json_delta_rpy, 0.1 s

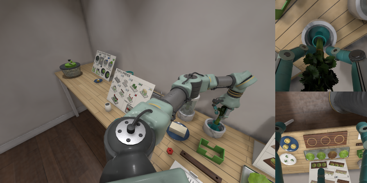R 373 -256 1303, 0 0 -100, 0 100 0, 142, tips 0 -82 147, 71 41 147, -71 41 147. L 607 459 1010, 0 2 -100, -48 88 2, 24, tips 0 19 145, 18 -10 145, -18 -10 145. Base. Head 80 34. Camera 41 88 1496, 14 81 -56, 99 -17 0

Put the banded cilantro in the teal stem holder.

{"left": {"position": {"x": -0.1, "y": -0.3, "z": -9.6}, "grip": 0.07}}
